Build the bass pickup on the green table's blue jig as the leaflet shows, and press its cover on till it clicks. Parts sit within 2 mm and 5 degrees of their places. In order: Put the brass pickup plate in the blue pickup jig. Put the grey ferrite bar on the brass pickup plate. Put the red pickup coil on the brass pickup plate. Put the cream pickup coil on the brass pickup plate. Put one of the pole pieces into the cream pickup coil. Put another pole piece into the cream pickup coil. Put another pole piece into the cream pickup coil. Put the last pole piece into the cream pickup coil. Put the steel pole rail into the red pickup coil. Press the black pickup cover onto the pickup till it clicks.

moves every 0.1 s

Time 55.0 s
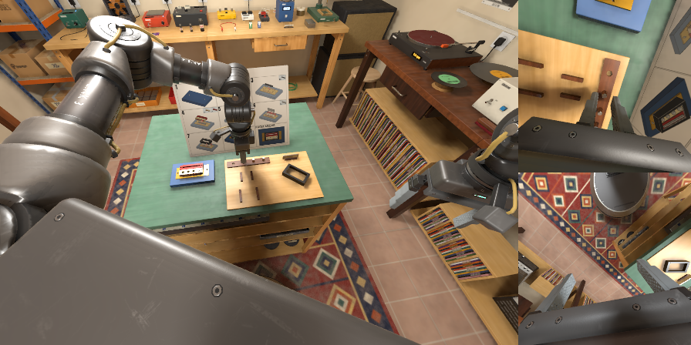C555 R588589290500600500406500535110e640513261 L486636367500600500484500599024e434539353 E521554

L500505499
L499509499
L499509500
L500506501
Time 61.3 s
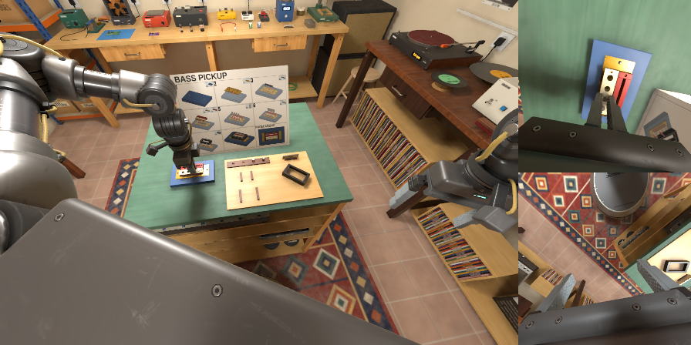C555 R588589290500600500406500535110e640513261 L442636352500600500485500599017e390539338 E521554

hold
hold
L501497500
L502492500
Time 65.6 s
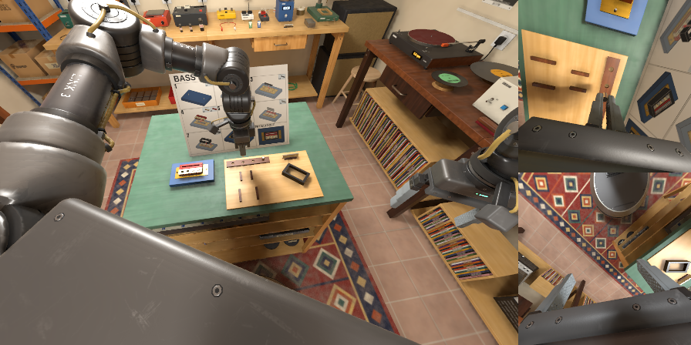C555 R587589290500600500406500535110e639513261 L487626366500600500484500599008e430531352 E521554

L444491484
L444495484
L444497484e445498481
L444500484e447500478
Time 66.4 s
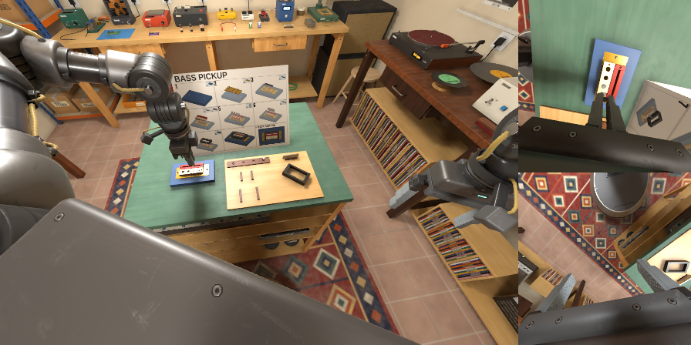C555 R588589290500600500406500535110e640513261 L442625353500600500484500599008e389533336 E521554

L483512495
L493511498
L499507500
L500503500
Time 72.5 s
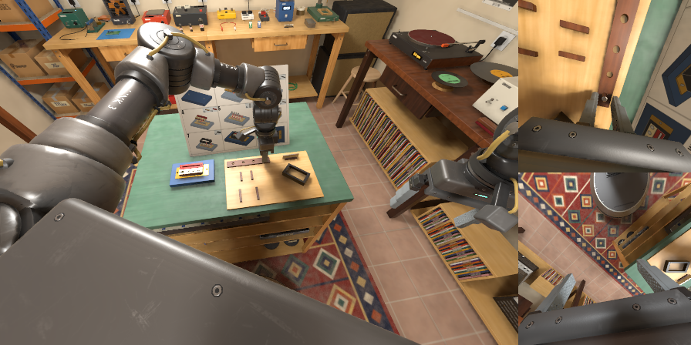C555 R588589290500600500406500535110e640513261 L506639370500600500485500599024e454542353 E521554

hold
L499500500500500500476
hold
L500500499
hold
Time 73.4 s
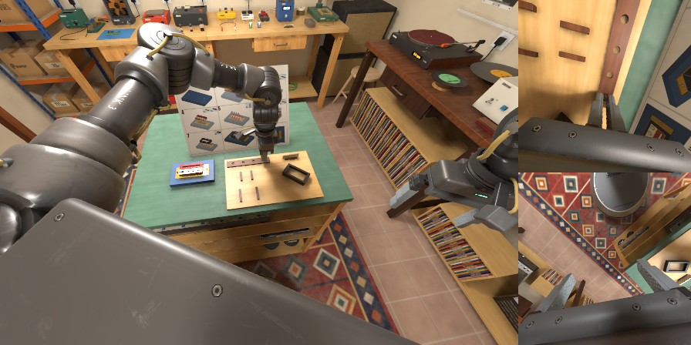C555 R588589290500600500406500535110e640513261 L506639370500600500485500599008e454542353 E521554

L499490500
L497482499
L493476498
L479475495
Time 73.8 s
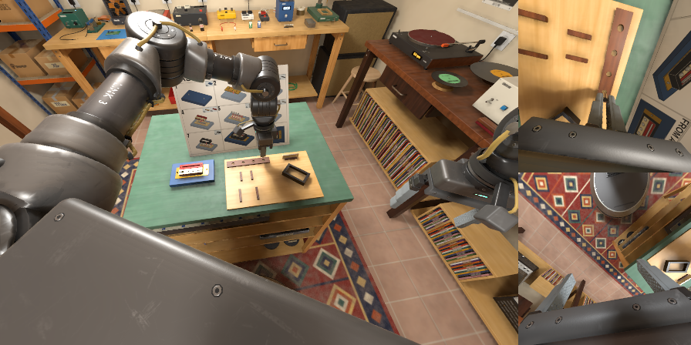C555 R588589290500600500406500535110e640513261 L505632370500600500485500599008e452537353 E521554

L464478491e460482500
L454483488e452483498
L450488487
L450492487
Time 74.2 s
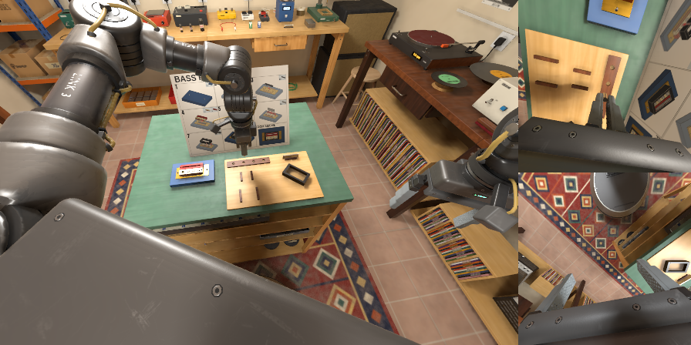C555 R588589290500600500406500535110e640513261 L486625365500600500485500599008e434531352 E521554

L450493487
L449496487
L450498487
L449499487e452498483
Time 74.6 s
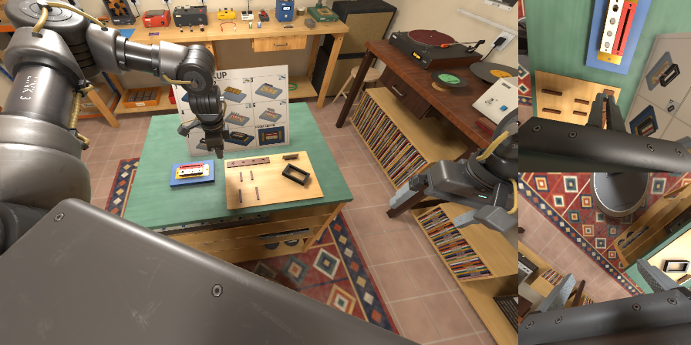C555 R588589290500600500406500535110e640513261 L467623360500600500485500599008e412531348 E521554

L449500486
L449501486
L451503487
L454505489
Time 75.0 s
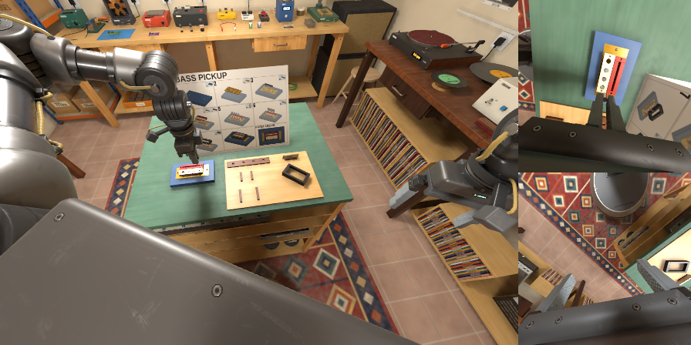C555 R588589290500600500406500535110e640513261 L444624354500600500485500599008e393532339 E521554

L460507490
L470510492
L479512494
L490511497
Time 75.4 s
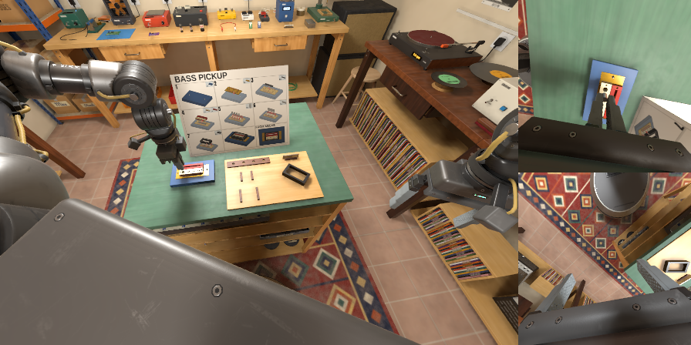C555 R588589290500600500406500535110e640513261 L434628351500600500485500599008e382536331 E521554

L497508500
hold
hold
hold
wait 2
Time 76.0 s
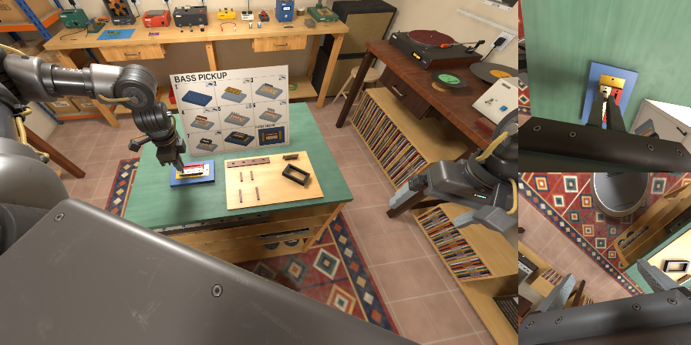C555 R588589290500600500406500535110e640513261 L433630351500600500485500599008e381538331 E521554

L500502500
L500505499
L500505499
L500504500
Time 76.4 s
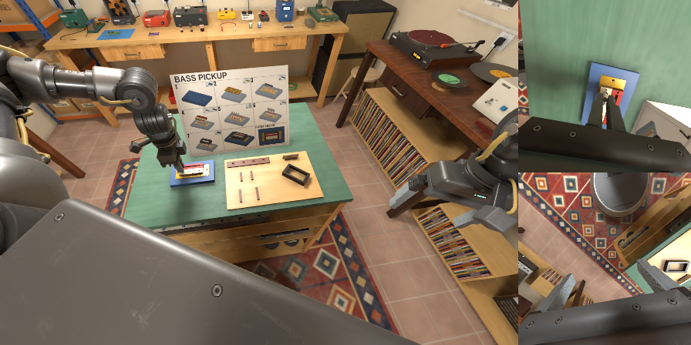C555 R588589290500600500406500535110e640513261 L432632351500600500485500599008e381538331 E521554

L500503500
L500503500
hold
hold
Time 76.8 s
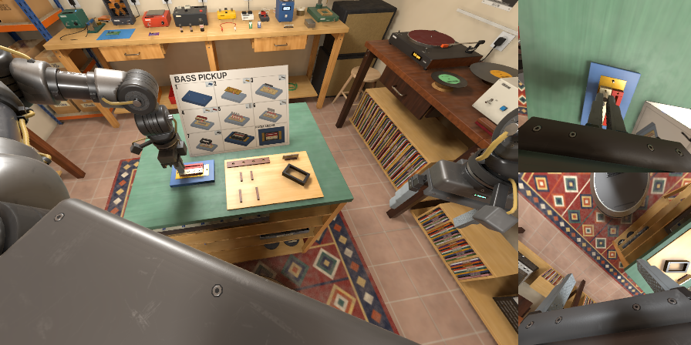C555 R588589290500600500406500535110e640513261 L432633351500600500485500599008e381539331 E521554

hold
L500501499
L500503500e501498501
L500506500
L500507500
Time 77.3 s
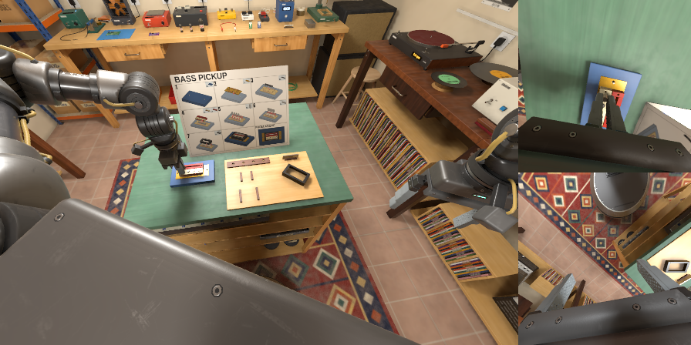C555 R588589290500600500406500535110e640513261 L433635351500600500485500599008e382539331 E521554

L500506500
L500504500
hold
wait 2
L500500500500500500510
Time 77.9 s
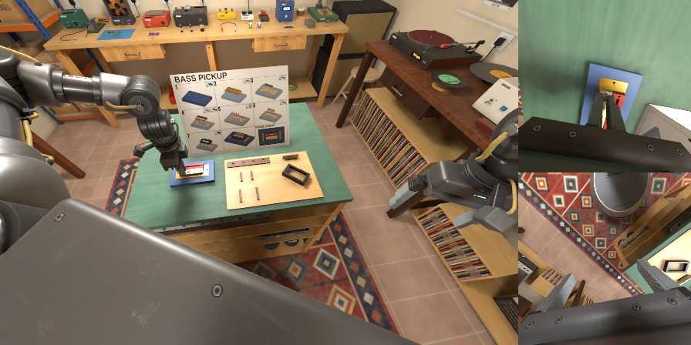C555 R588589290500600500406500535110e640513261 L433636351500600500485500599008e382540332 E521554

hold
hold
hold
hold
hold
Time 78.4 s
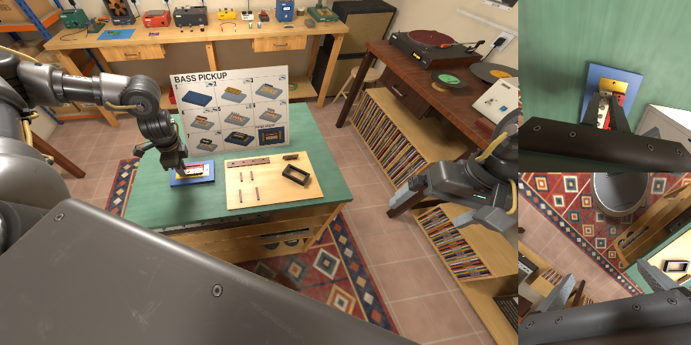C555 R588589290500600500406500535110e640513261 L433636351500600500485500599018e382540332 E521554

L501497500
L502492500
L510489502
L521489505
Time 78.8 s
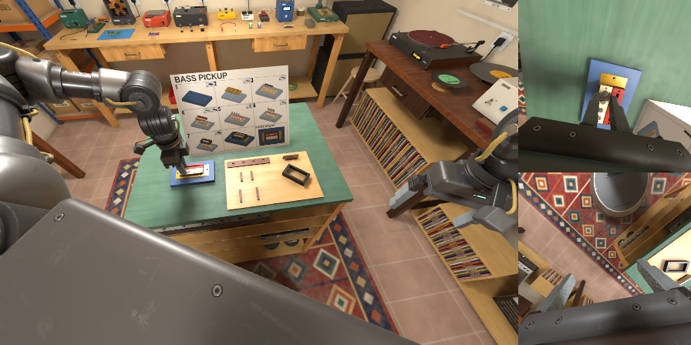C555 R588589290500600500406500535110e640513261 L435633351500600500485500599018e383538332 E521554

L535492508
L548493511
L554495512e549491528
L557496512e552490526
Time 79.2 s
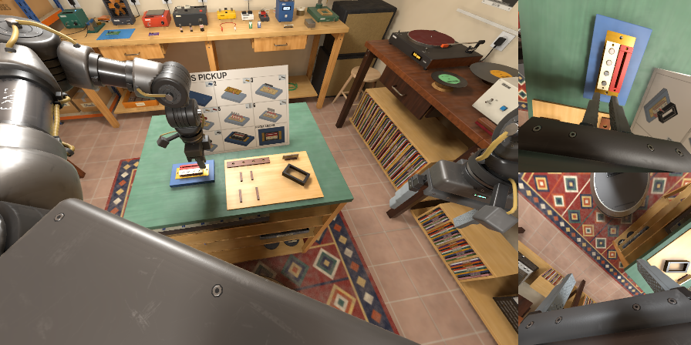C555 R588589290500600500406500535110e640513261 L451630355500600500485500599018e398535342 E521554

L556497513
L556497513
L555498512
L556499512
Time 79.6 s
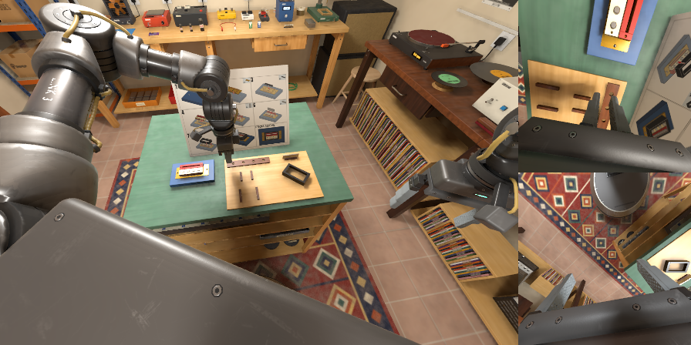C555 R588589290500600500406500535110e640513261 L477629361500600500485500599018e421534350 E521554

L556500513
L555501512e553502506
L555501512e556500502
L555501513
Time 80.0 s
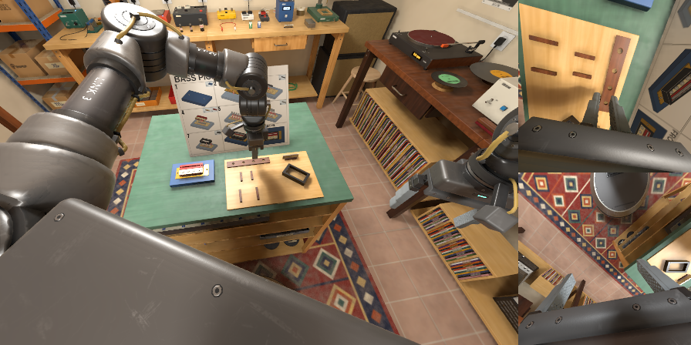C555 R588589290500600500406500535110e640513261 L500629366500600499485501599018e444534353 E521554

L555502513
L555503512
L552505511
L548506511
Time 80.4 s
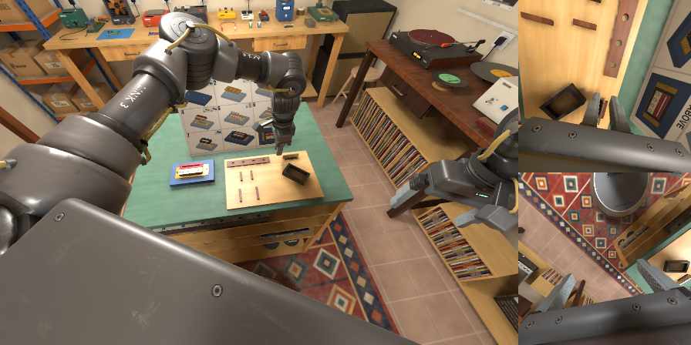C555 R588589290500600500406500535110e640513261 L522631371500600499485501599018e467537350 E521554

L539507509
L530509507
L518509505
L508509502
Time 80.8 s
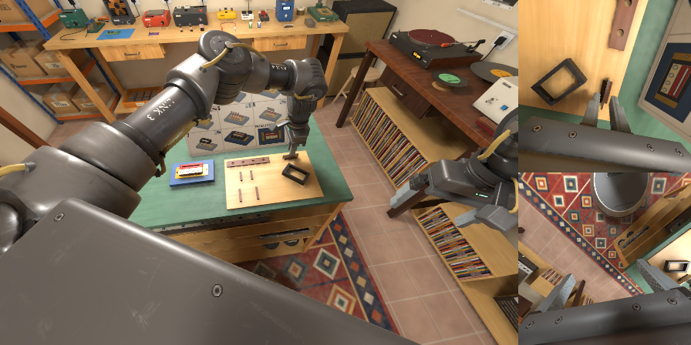C555 R588589290500600500406500535110e640513261 L533634374500600500485500599018e483542345 E521554

L502506501
hold
hold
hold
L500504500
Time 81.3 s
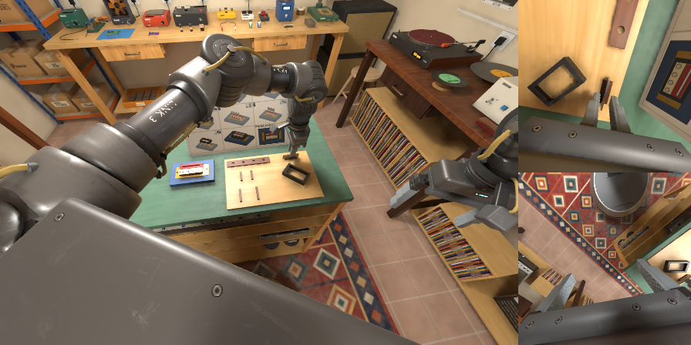C555 R588589290500600500406500535110e640513261 L533635374500600500485500599018e484544345 E521554

L499509501
L499509500
L500506500
hold
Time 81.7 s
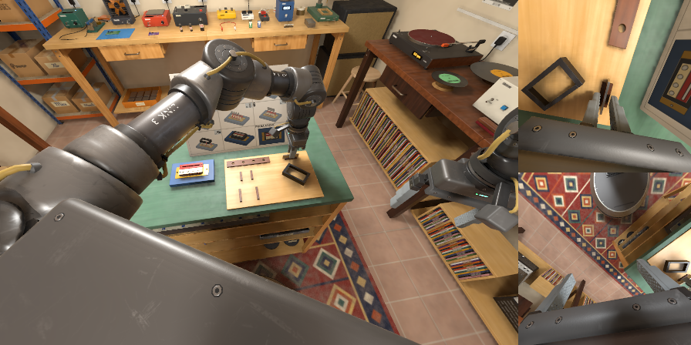C555 R588589290500600500406500535110e640513261 L533638374500600500485500599018e484546344 E521554

L500501500
hold
hold
L500500500500500500482
hold
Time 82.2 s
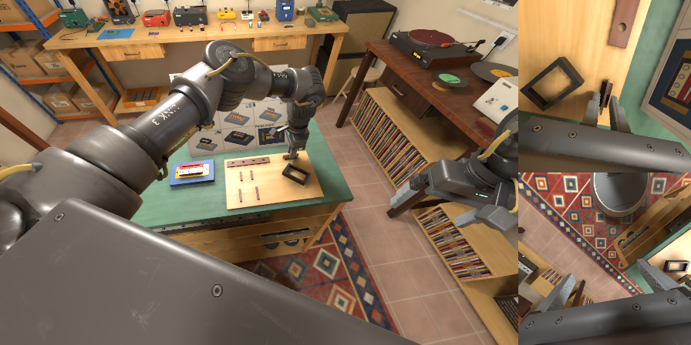C555 R588589290500600500406500535110e640513261 L533639374500600500485500599016e484546344 E521554

hold
hold
L500499500
L499495500
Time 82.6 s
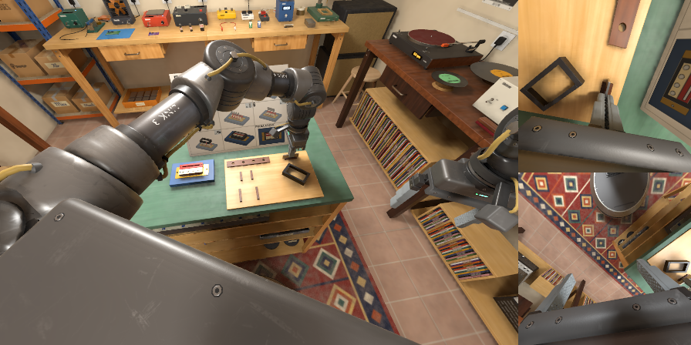C555 R588589290500600500406500535110e640513261 L533639374500600500485500599003e484546344 E521554

L499489500
L495481499
L489475498e483477507
L474475495e467475512
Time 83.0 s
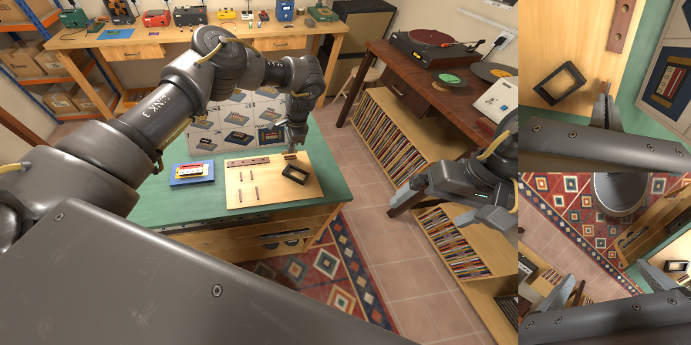C555 R588589290500600500406500535110e640513261 L530631374500600500485500599003e480541346 E521554

L458479493e450477516
L448485491e440484516
L445489491e440487512
L443492490e440490508
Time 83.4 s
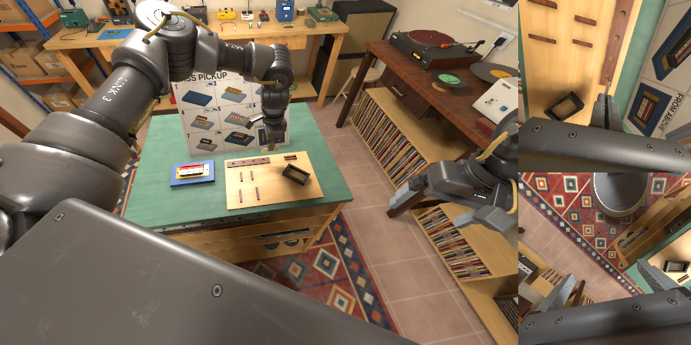C555 R588589290500600500406500535110e640513261 L510625370500600500485500599003e459533352 E521554

L444494490e442492504
L444495490e443495501
L445496490e445494497
L443498490
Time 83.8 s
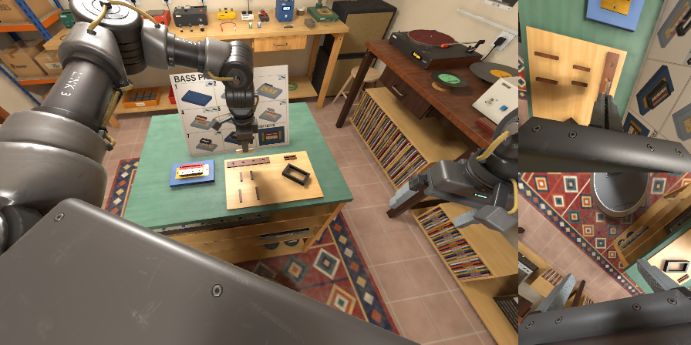C555 R588589290500600500406500535110e640513261 L489623366500600500485500599003e435531352 E521554

L444499490
L444500490
L444500490
L444502490e448501482
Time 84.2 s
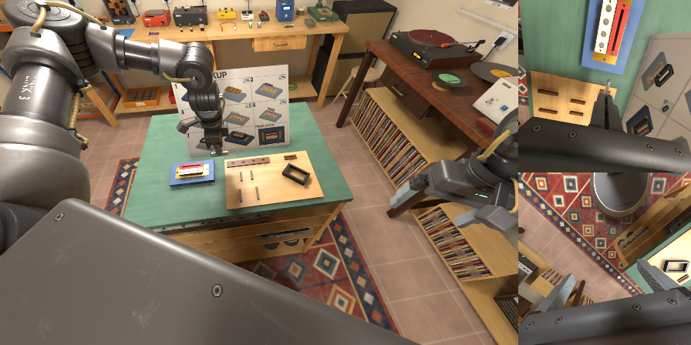C555 R588589290500600500406500535110e640513261 L463623362500600500485500599003e412531347 E521554

L444503490e449502479
L448505491e453504478
L456507492
L466509495
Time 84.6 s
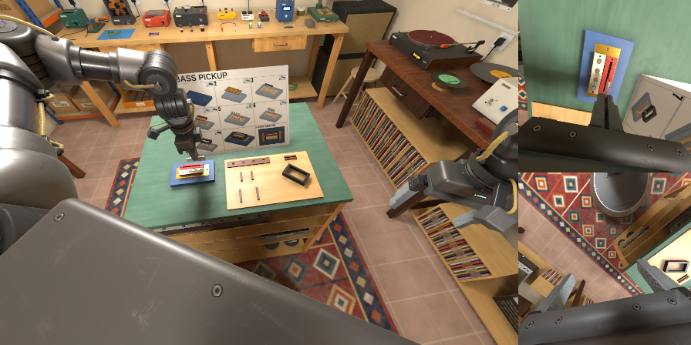C555 R588589290500600500406500535110e640513261 L444626358500600500485500599003e393533339 E521554

L476511496
L488511498
L496508499
L500504500
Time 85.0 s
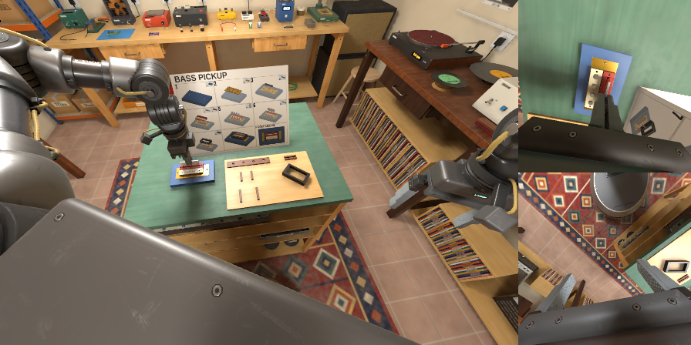C555 R588589290500600500406500535110e640513261 L439630358500600500485500599003e388536336 E521554

hold
hold
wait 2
L500502500
L500504500
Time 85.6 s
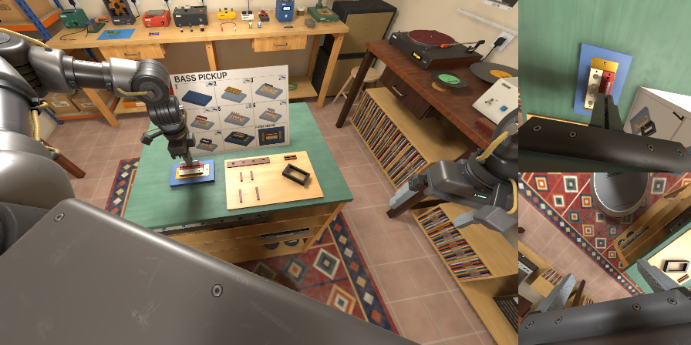C555 R588589290500600500406500535110e640513261 L439630358500600500485500599003e388536336 E521554

L500505499
L500504500
L500503500
L500502500
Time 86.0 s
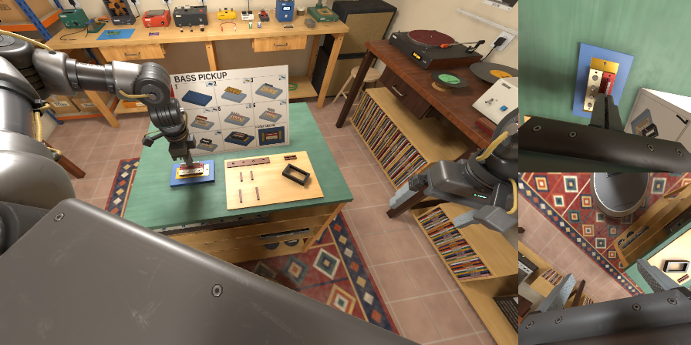C555 R588589290500600500406500535110e640513261 L439632358500600500485500599003e388537336 E521554

hold
hold
L500500500
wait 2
L500501500
L500503499
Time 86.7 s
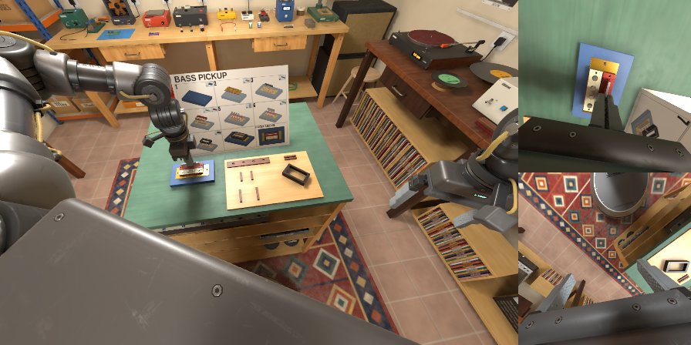C555 R588589290500600500406500535110e640513261 L439633358500600500485500599003e388537336 E521554

L500506499
L500508500
L500506500
L500503500
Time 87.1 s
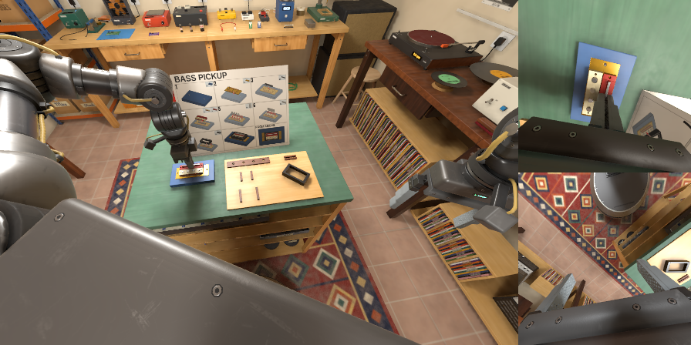C555 R588589290500600500406500535110e640513261 L439635357500600500485500599003e389539337 E521554

L500501500
hold
hold
L500500500500500500510
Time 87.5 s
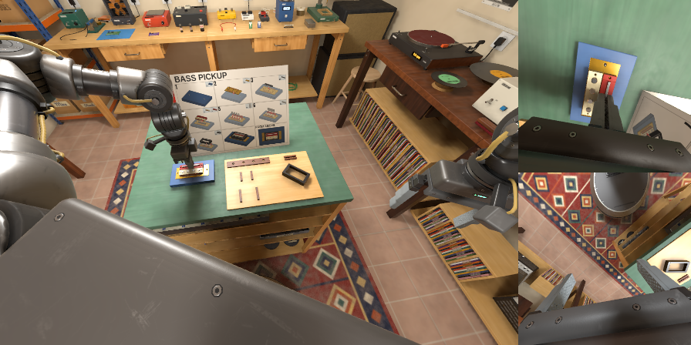C555 R588589290500600500406500535110e640513261 L439636358500600500485500599003e389539337 E521554

hold
hold
hold
L500499500
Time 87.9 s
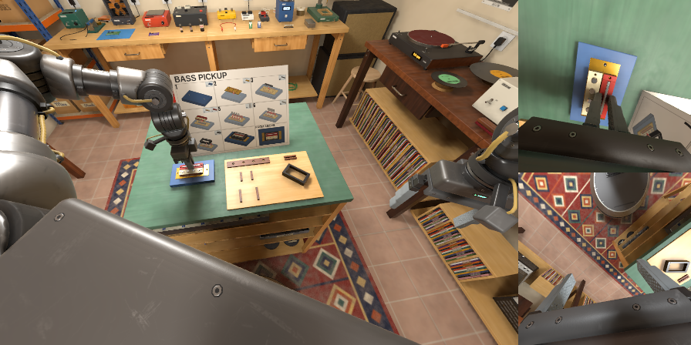C555 R588589290500600500406500535110e640513261 L439636358500600500485500599013e389539337 E521554

L500495500
L500490500
L500486499
L500485499
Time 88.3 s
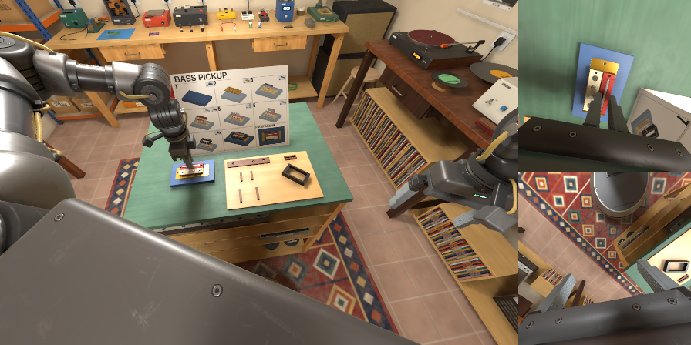C555 R588589290500600500406500535110e640513261 L439632357500600500485500599013e388538336 E521554

L500490500
L500496500
hold
hold
hold
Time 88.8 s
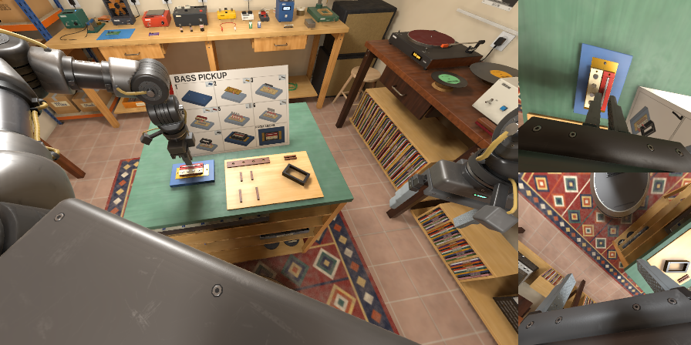C555 R588589290500600500406500535110e640513261 L439630358500600500485500599013e388536336 E521554

L504497499500501500540
L510494499500502500540
L520493499500504500540e514492509
L530493499500507500540e524490514
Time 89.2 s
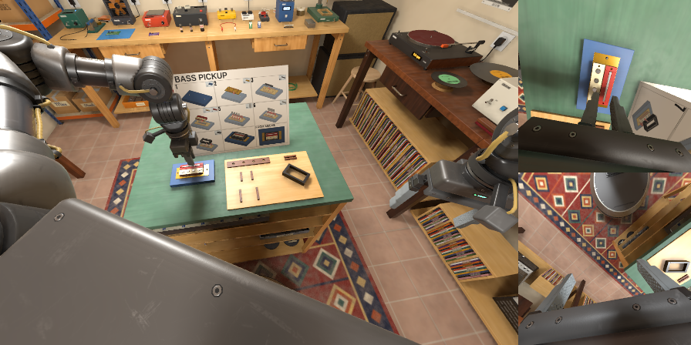C555 R588589290500600500406500535110e640513261 L441628357500600500487500599021e391535338 E521554

L541494498500509500537e535491519
L549495497500510500500e542492521
L553496496500511500500
L554497497500512500500
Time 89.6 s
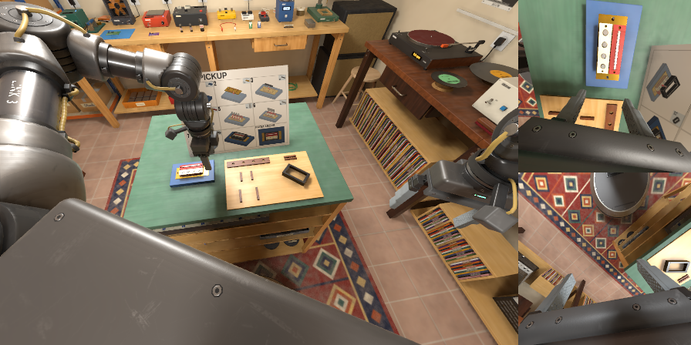C555 R588589290500600500406500535110e640513261 L461626356500600500502500600065e407532346 E521554

L554498496500512500500
L553500496500511499500
L553500497500511499500e549499510
L553501497500511499500e551498507
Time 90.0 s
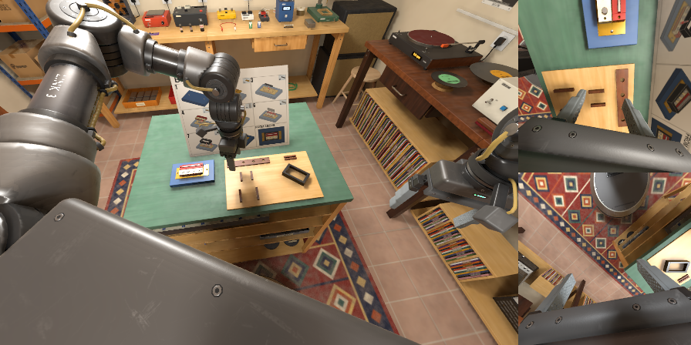C555 R588589290500600500406500535110e640513261 L481626355500600500516500599065e428531352 E521554

L553502496500511500500e554498504
L553502496500511500500
L554502497500512500500
L553504497500511500500
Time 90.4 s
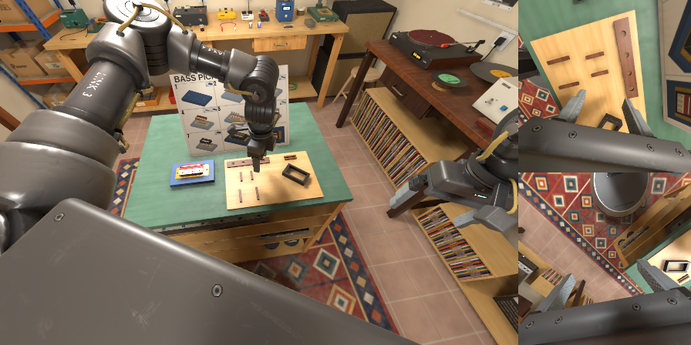C555 R588589290500600500406500535110e640513261 L505626354500600499534501594065e450531352 E521554

L553506497500511499500
L552507496501511499500
L547509497501511500500
L541511497500509500500e543506487
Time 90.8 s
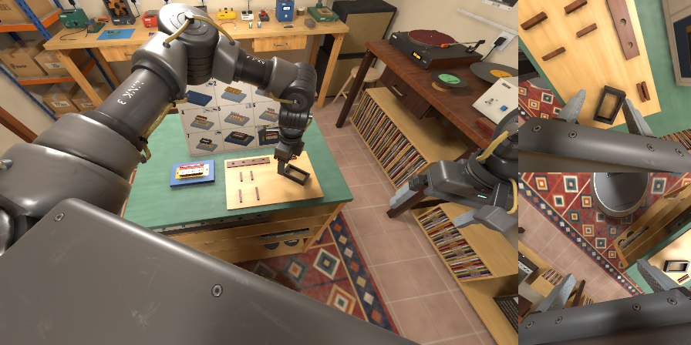C555 R588589290500600500406500535110e640513261 L524629353500600500546500589065e471534349 E521554

L531513498500507499500
L521514499501506499500
L509512500
L503509500
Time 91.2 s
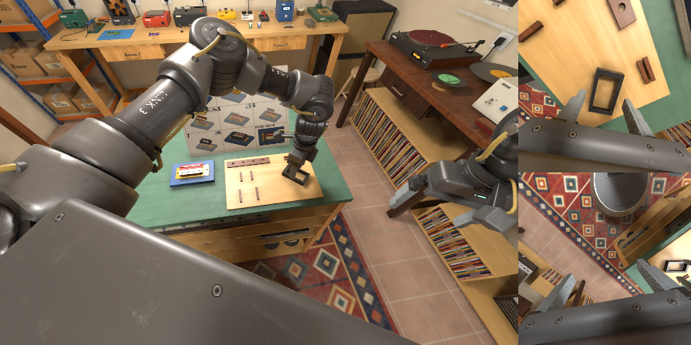C555 R588589290500600500406500535110e640513261 L536635352500600500555500583065e481538345 E521554

hold
hold
hold
L499503500
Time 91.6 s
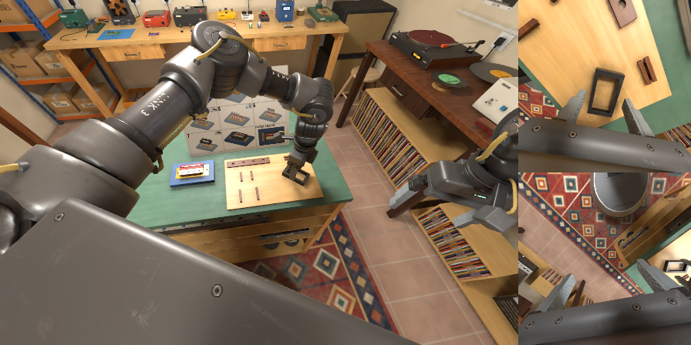C555 R588589290500600500406500535110e640513261 L536636352500600500555500583065e481539345 E521554

L499506500
L499510500
L500512500
L500510500
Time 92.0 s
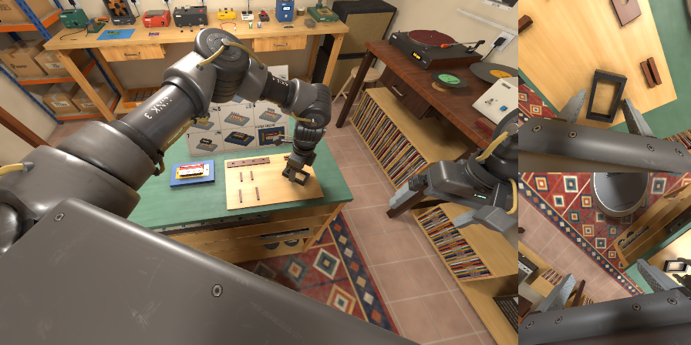C555 R588589290500600500406500535110e640513261 L536640352500600500555500583065e482542345 E521554

L500505500
hold
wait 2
L500500500500500500460
L500500500500500500460
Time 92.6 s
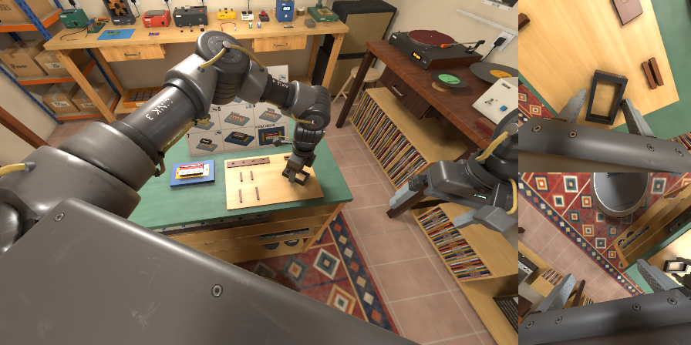C555 R588589290500600500406500535110e640513261 L536641352500600500555500583065e482543345 E521554

L500500500500500500460
L500500500500500500460
L500500500500500500460
L500500499500500500490
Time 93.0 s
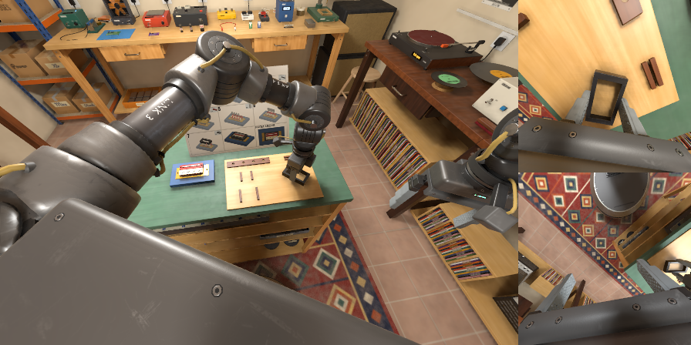C555 R588589290500600500406500535110e640513261 L536641352500600500555500583050e482543345 E521554

L500497499500500500490
L500493500500500500490
L497486501
L493478500500498500500
